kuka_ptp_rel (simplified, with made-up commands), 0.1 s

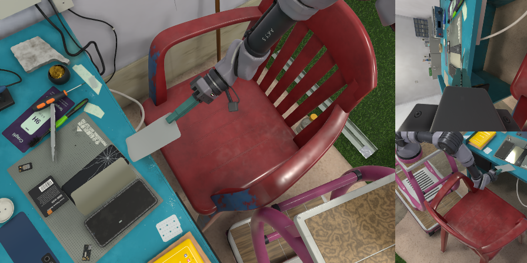R joints -14 63 12 102 72 61 -89, 680 342 892, -17 89 -43, 7 -43 -90, 2. Camera 334 408 1674, 34 -14 -93, -37 -93 0

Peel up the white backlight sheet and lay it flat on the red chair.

PTP_REL {A1 0.07, A2 -1.08, A3 -1.32, A4 1.61, A5 3.87, A6 -2.54, A7 0.50}
GRIP(1.0)
